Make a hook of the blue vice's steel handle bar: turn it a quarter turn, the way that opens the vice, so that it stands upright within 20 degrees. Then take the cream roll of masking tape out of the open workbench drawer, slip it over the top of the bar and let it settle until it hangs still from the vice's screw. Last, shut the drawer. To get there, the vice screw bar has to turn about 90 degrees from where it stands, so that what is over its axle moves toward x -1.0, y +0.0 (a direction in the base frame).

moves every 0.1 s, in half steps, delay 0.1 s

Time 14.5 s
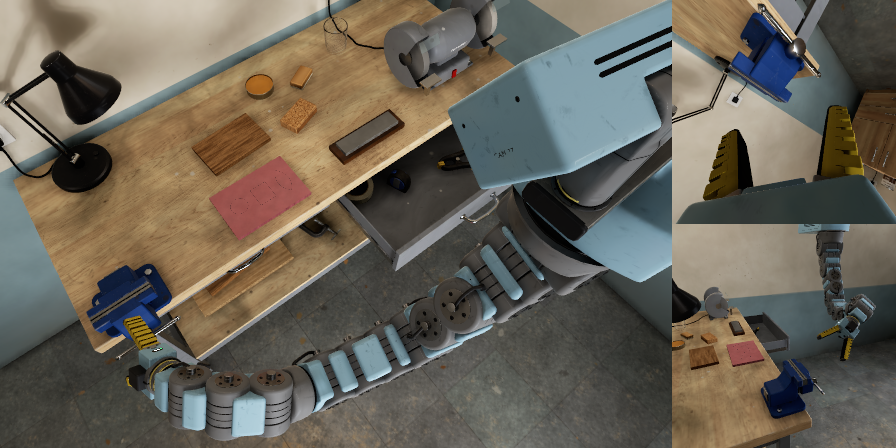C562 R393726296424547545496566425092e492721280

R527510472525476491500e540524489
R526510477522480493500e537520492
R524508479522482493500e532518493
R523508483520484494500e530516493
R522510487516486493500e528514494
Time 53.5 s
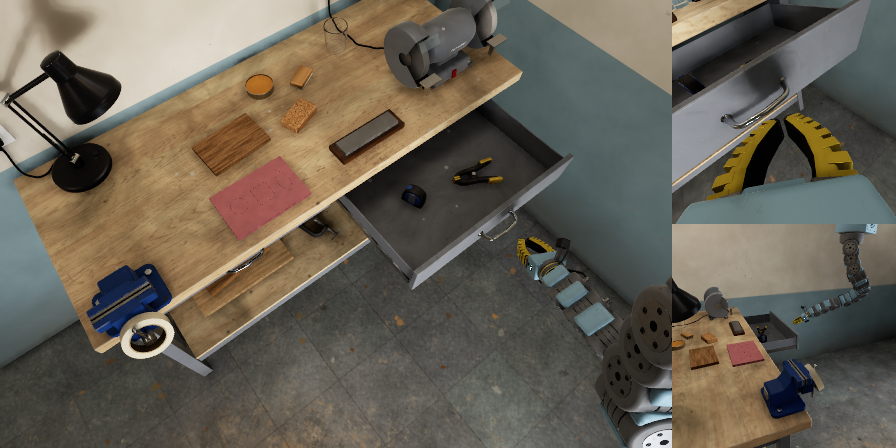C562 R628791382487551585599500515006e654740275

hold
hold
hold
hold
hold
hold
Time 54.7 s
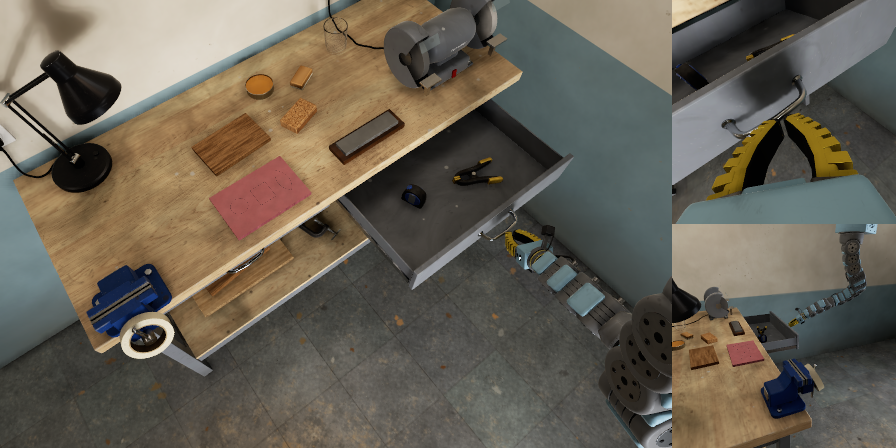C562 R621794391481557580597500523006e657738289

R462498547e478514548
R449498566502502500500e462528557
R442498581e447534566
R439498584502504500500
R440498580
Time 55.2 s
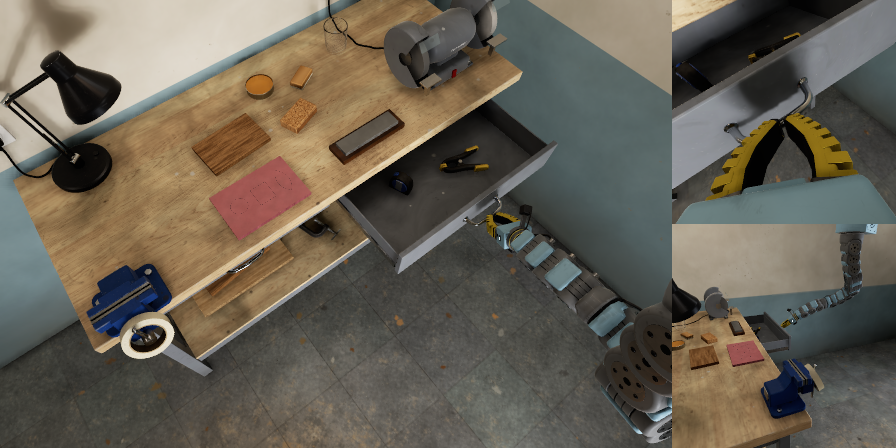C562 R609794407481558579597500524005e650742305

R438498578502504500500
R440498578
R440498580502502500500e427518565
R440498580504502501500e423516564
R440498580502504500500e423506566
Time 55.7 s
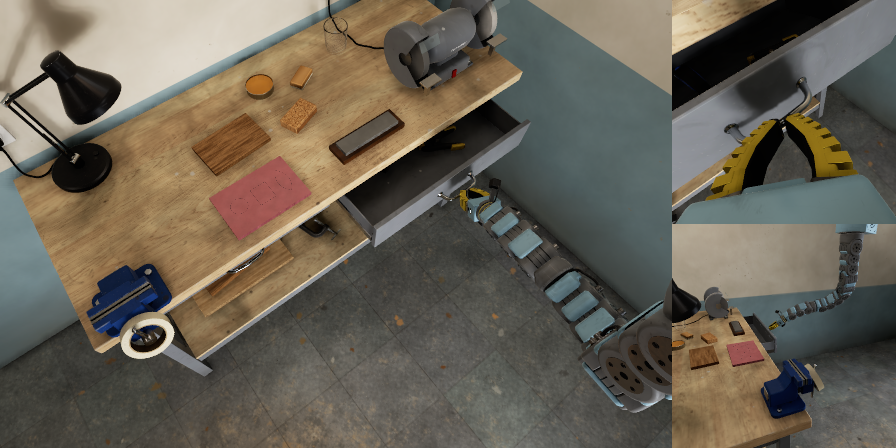C562 R593794428483557580598500521005e632748325

R440498578502504500500
R442498579502504500500
R442498579
R445498577502504499500
R446498573
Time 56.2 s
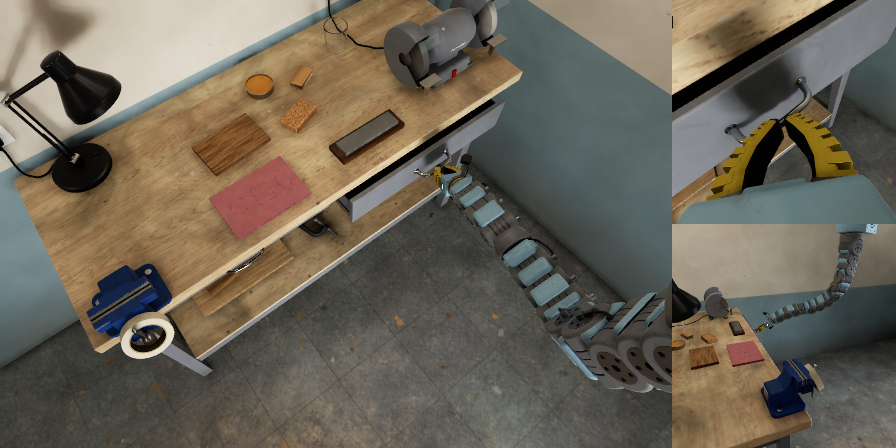C562 R577794450484556582598500519006e610747344

R452498565
R460498556500502500500
R472498541
R479498528
R487502522
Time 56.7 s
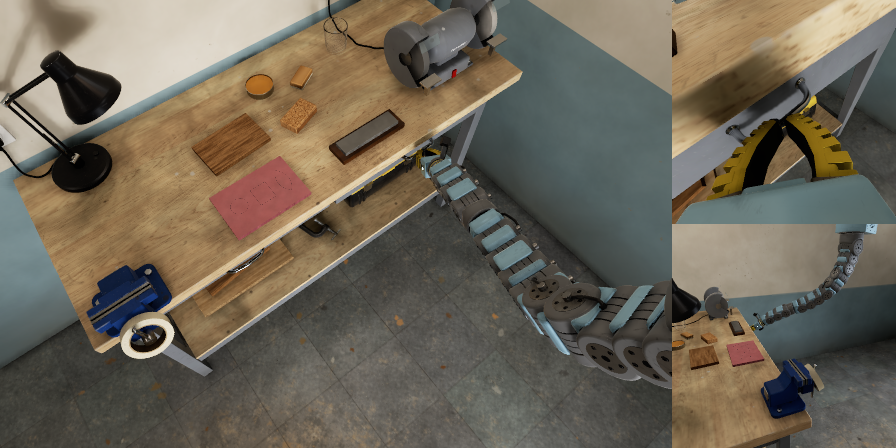C562 R565794465485554583598500517006e590739359

R487500522
R490496518
R490496516
R492496517502502500500
hold
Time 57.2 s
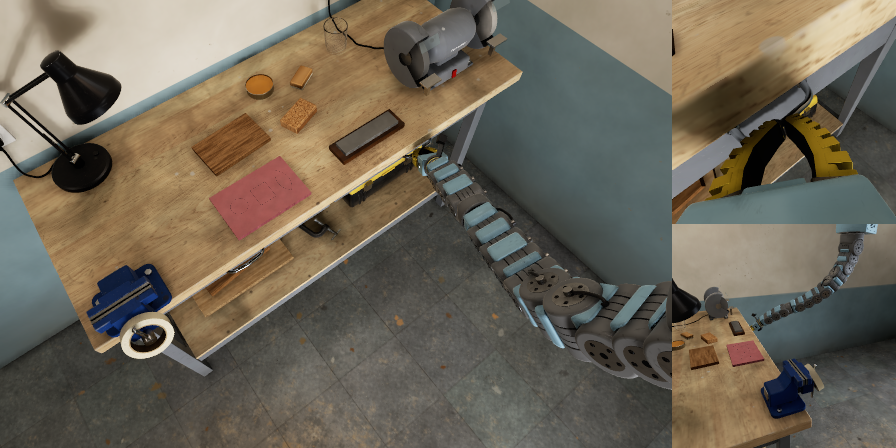C562 R564795466485556582598500518003e586736363

hold
R508486502502502500526
R520476486
R530480470502502500540
R532478458502500500539
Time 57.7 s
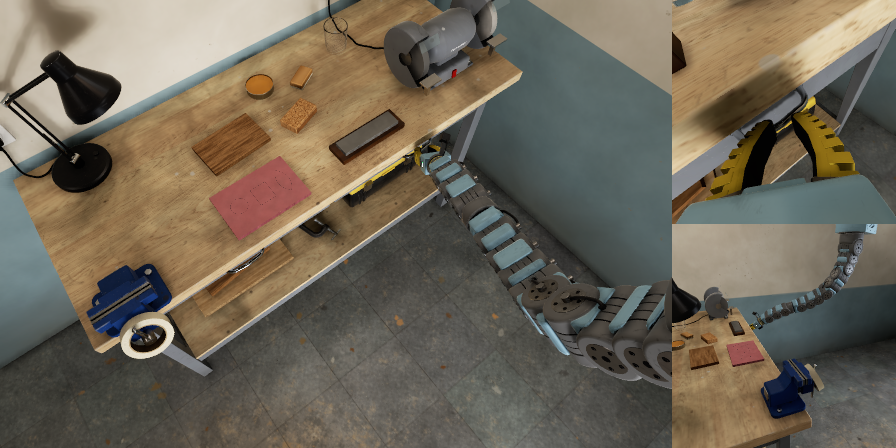C562 R566791464486555582599500517033e590738360

R533472454
R536474453500500500517
R533476456
R526478467
R515490481
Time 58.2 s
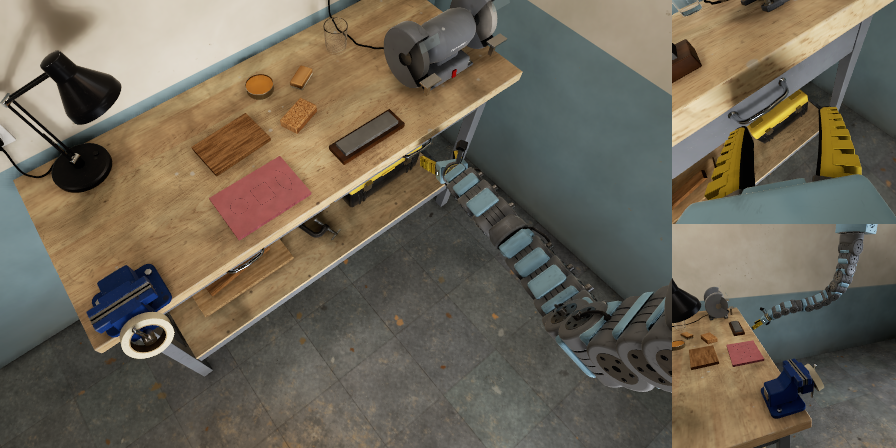C562 R575783452487555583599499516080e607741348

hold
hold
hold
hold
hold
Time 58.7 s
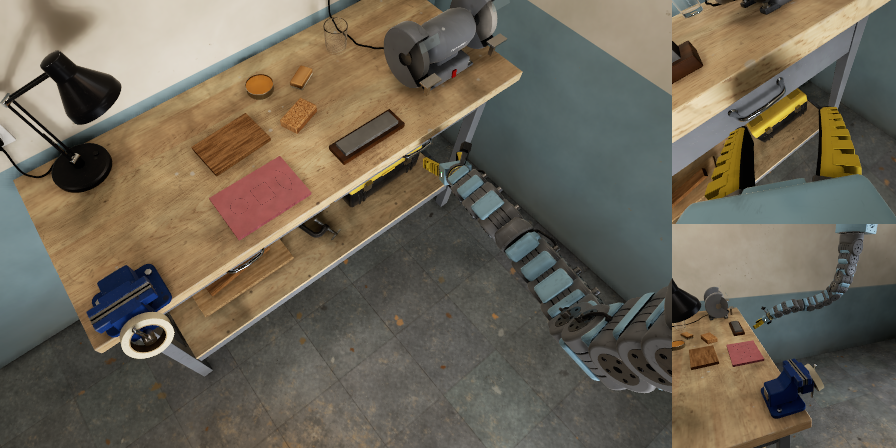C562 R576783451486555583599500516080e611741346

hold
hold
hold
hold
hold
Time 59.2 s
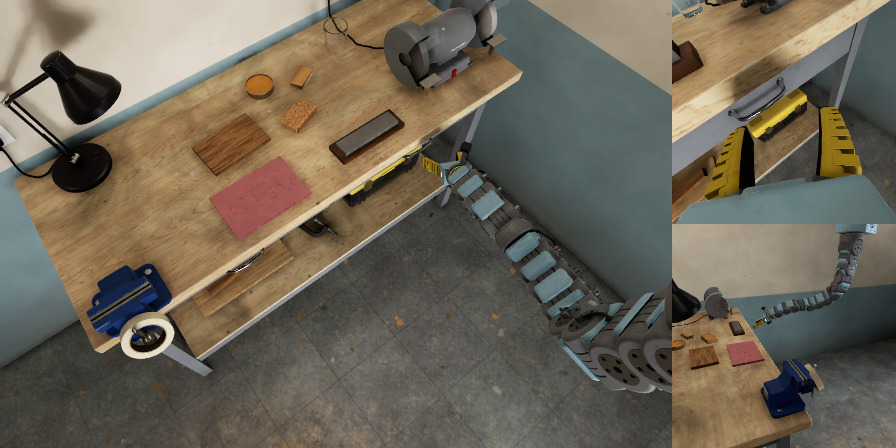C562 R576783451486555583599500516080e611741346

done
